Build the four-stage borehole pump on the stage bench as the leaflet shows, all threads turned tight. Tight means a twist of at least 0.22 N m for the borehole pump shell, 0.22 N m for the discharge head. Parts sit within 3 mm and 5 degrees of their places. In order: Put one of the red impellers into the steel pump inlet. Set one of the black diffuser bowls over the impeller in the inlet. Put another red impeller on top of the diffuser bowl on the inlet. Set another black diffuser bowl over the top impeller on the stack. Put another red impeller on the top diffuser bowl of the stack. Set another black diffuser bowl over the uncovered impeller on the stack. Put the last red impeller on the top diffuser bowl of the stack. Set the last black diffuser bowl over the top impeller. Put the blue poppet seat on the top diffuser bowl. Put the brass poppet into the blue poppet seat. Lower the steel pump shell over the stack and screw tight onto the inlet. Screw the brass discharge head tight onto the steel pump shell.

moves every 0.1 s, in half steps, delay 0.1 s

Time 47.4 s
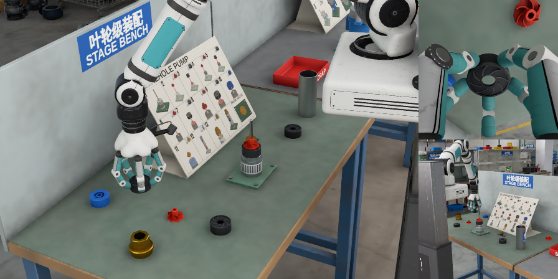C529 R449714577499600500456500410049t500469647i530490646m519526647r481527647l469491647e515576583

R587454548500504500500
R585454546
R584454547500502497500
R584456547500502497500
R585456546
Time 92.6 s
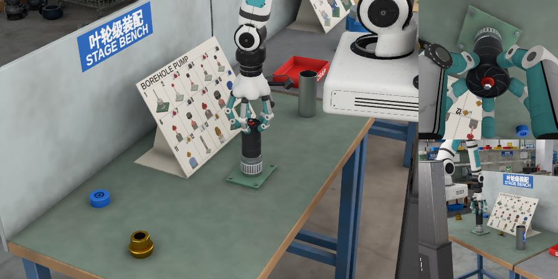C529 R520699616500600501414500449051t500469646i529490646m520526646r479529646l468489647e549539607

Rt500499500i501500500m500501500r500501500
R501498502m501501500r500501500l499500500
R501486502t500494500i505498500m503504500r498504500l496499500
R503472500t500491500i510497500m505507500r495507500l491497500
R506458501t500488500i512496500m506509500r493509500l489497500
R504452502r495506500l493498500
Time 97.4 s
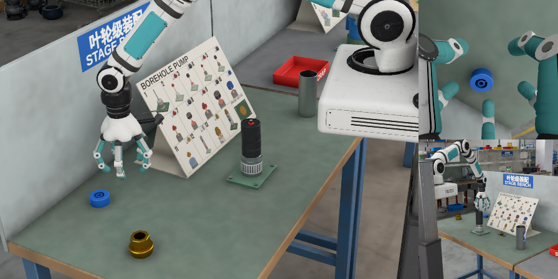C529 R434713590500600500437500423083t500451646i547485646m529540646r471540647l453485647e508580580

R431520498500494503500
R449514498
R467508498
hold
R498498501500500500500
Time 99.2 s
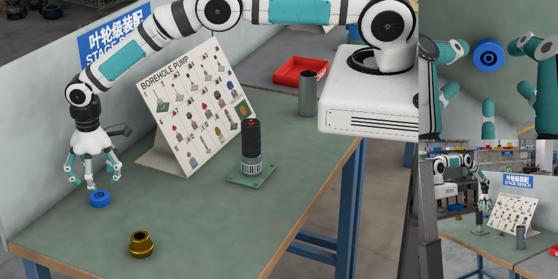C529 R416721590500600500440500420079t500453646i545485646m528539646r472538647l455485647e503605579

R504546499t500505500i496502500m498496500r503496500l505501500
R503540500i496502500m497496500r503496500l505501500
R504534502t500504500i496502500m497497500r503496500l505501500
R504524502t500504500i496501500m497497500r503496500l505502500
R504512502t500504500i496501500m497497500r503496500l505502500
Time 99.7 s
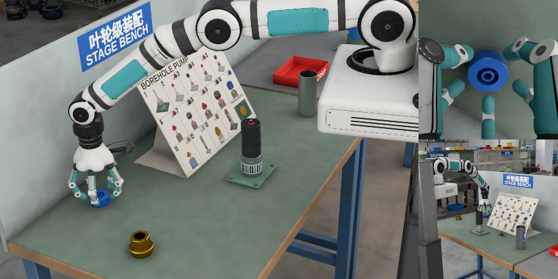C529 R416733589500600500440500420065t500460646i539488646m524533646r477533647l462488647e502616579

Rt500504500i496501500m498496500r503496500l505502500
Rt500504500i496501500m498496500r503496500l505502500
Rt500504500i496501500m498496500r503496500l505502500
Rt500504500i496501500m497497500r503496500l505502500
Rt500504500i499501500m497497500r500499500l501500500
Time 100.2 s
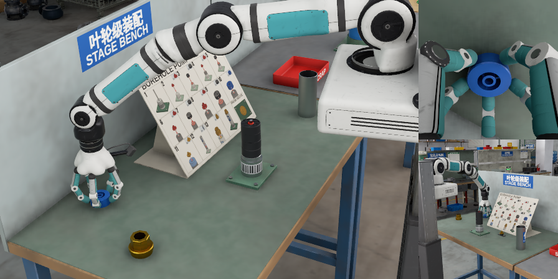C529 R416735589500600500440500420052t500466646i533489646m521528646r480527647l469490647e503618579

Rt500502499i497501499m498498499r502497498l504501498
Rt500505498i491503497m495493497r506491496l510503496
R503498500t500509496i485505494m492488494r510487493l516505493
Rt500510496i485505494m491487494r510487494l516506493
hold
Ri485505494
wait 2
R504478502
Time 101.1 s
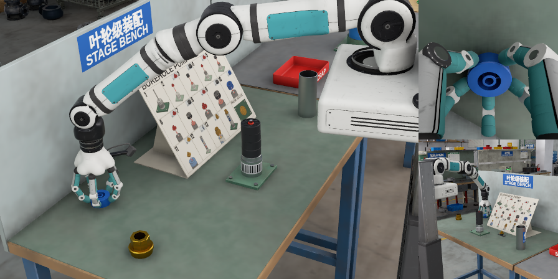C529 R416735589500600500440500420048t500468646i532489646m520527646r482525646l471490646e503618579

R507458502
R525440508
R547434513
R567438518
R583450522
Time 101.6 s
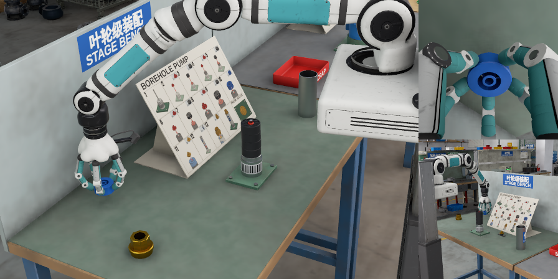C529 R421724591499600500440500420048t500468646i532489646m520527646r482525646l471491646e503600580

R594456526
R597456526
R597456526
R597456526
R597456526
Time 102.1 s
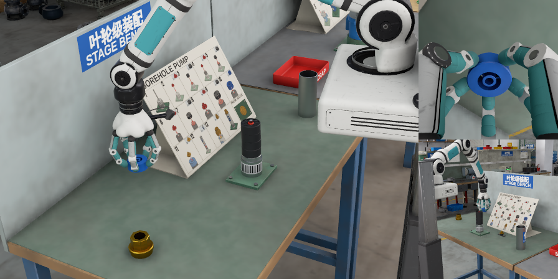C529 R445711597499600500440499420048t500468646i532489646m520527646r482525646l471491646e513572584

R597456526
R597456526
R596454524
R596456524500502500500i485506493r508488494
R597458526
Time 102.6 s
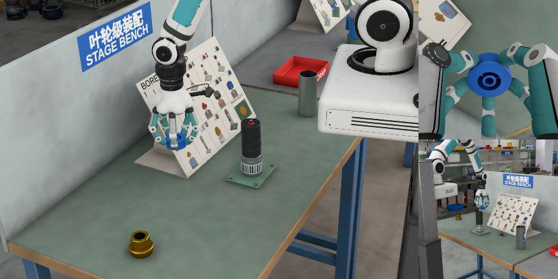C529 R472699604499600500440499420048t500468646i532489646m520527646r482525646l471491646e527552588

R598460528
R598464528
R600472526
R601478528
R596484524
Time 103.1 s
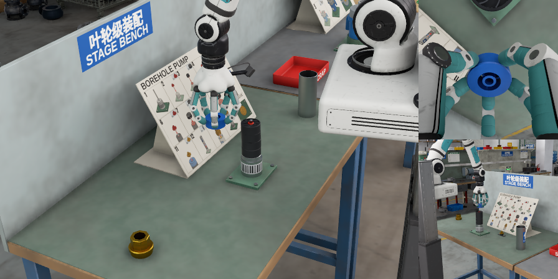C529 R498690611498600500440499420048t500468646i532489646m520527646r482525646l471490646e545538590

R586490522500502497500
R567496518
R547498513
R526500507
hold
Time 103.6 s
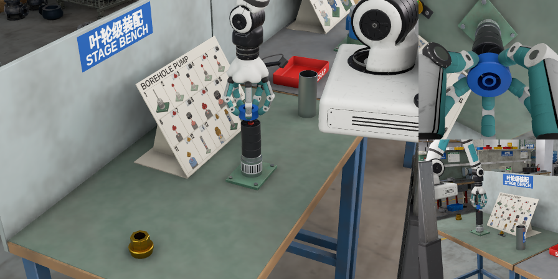C529 R519687616499600500439499421048t500468646i532489646m519527646r482525646l471490646e556533592

R503498500
hold
hold
R500504500
R497512500
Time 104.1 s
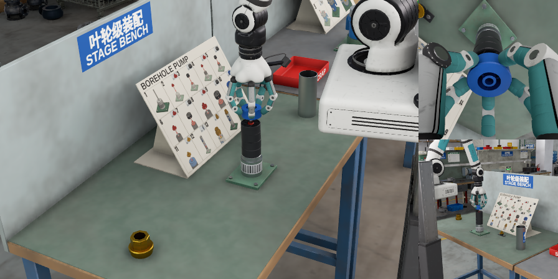C529 R520687617500600500439500421048t500468646i532489646m519527646r482525646l471490646e557533592

R498516501i486506494m492487494
R501516502
R503516500
R502514499
R502510499
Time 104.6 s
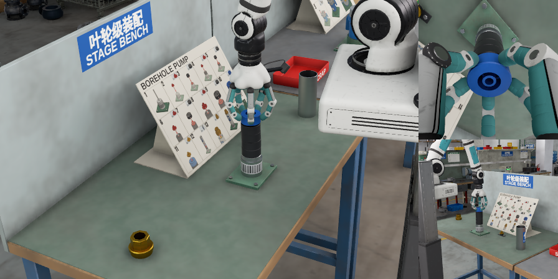C529 R519692617500600500439500421048t500468646i532489646m520527646r482525646l471490646e553536594

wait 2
Rt500506498i490504497m495491497r506492497l509503497
R501498502t500501499i498501499m499498499r501498499l502501499
Rt500499500i501500500m500501500r500501500l499500500
hold
Rt500499500m500501500r499500500
R503496500t500499500i501500500m501500500r499500500l499500500
R503482500t500496500i503499500m502503500r498503500l496499500
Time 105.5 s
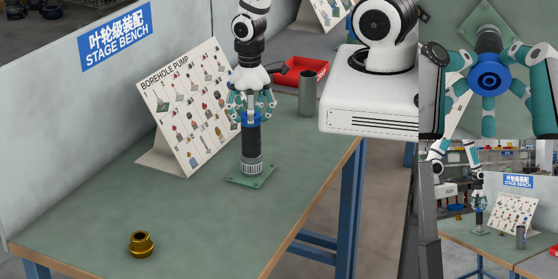C529 R519693617500600500439500421052t500466646i534489646m521528646r481527647l469490647e552536595

R502466506t500494500i506498500m504505500r495506500l491497500
R504454530m503504500r496505500l493498500
R507456559i503499500m501502500
R508474585500498500500
R508496597
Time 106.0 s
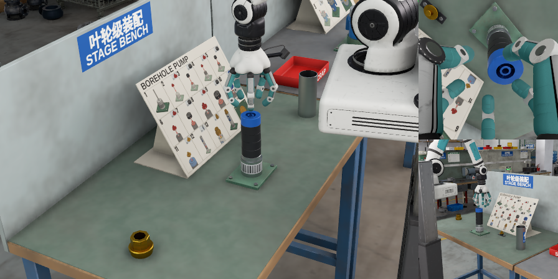C529 R520683625499600500439500421064t500460646i539487646m524532646r476532647l462488647e559533593

R508512603
R506522601
R507534593
R508550582501498502500
R507570562
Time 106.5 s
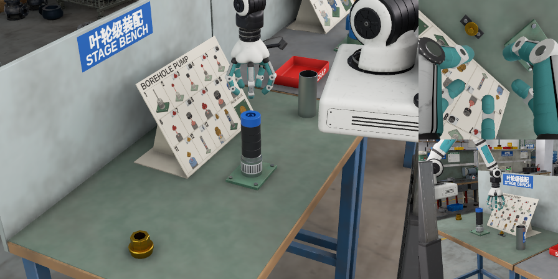C529 R521690653500600499440499420064t500460646i539487646m524532646r476532647l461488647e557540609

R503586541
R502586522
R502576509
R501554502
R502534499
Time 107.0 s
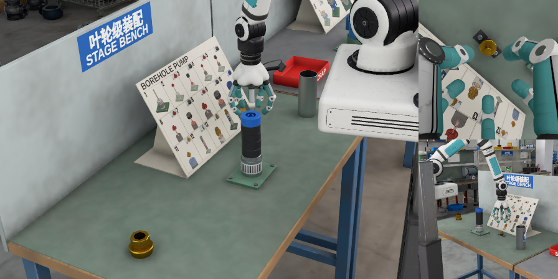C529 R522712661499600499441499419064t500460646i539487646m524532646r476532647l461488647e550556625

R502516496
hold
R502498499
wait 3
R500498497
hold
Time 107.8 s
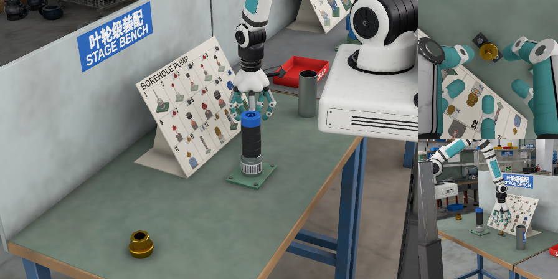C529 R522715661499600500441499420064t500460646i539487646m524532646r476532647l461488647e548560627

R500500497
hold
hold
hold
R502510499t500502500i497501500m498498500r502497500l504501500
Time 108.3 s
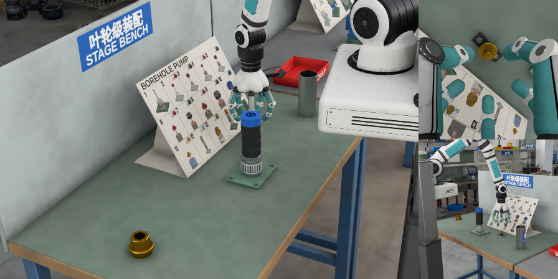C529 R522715661499600500441499420064t500460646i539487646m524532646r476532647l461488647e548560627

R502524499t500504500i496502500m497496500r503496500l505501500
R502538499i496502500r503496500
R502544499t500504500i496502500m497496500r503496500l505502500
R503544497t500504500i496501500m497496500r503496500l505502500
R503540500i496501500r503496500l505502500
